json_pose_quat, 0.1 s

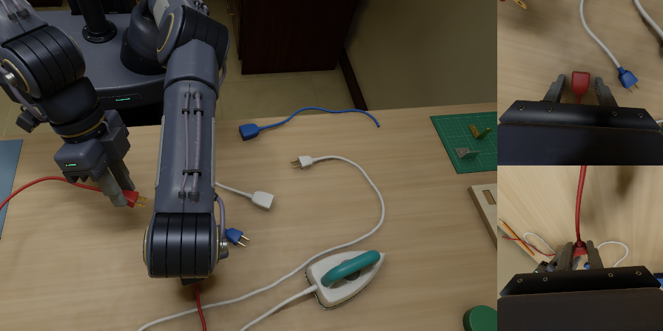R 538 121 873, 36 21 -91, -92 27 -30, 23. L 627 216 797, -26 -4 -97, -16 99 0, 52. Camera 816 260 1400, -50 11 -86, 13 99 5
{"right": {"position": [0.538, 0.121, 0.873], "rotation": [0.210, -0.604, 0.768, -0.031], "gripper": 0.023}, "left": {"position": [0.627, 0.216, 0.797], "rotation": [0.131, 0.080, -0.988, 0.011], "gripper": 0.052}}

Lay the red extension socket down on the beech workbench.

{"right": {"position": [0.539, 0.121, 0.873], "gripper": 0.000}, "left": {"position": [0.627, 0.216, 0.796], "rotation": [0.128, 0.080, -0.989, 0.007], "gripper": 0.012}}
